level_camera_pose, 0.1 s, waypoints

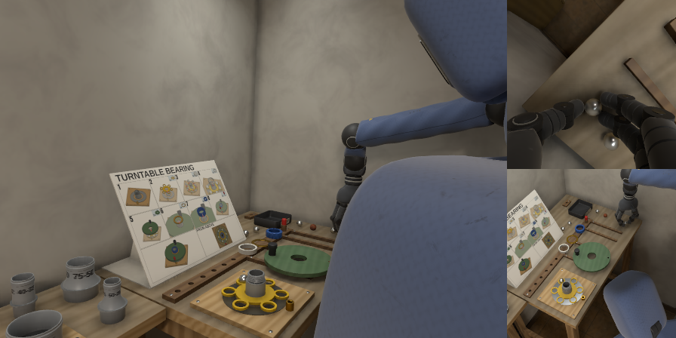R 364 393 1179, 0 100 -1, -98 0 -19, 20, tips 0 -22 177, 15 21 178, -15 21 178. Base. Camera 417, 1 15 99, 100 -4 0
R591598545500600499402500481020t500500500i500500500m500500500 B500500500

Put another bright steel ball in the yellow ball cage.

R591598545500600499402500481001t500503500i500498500m500494500
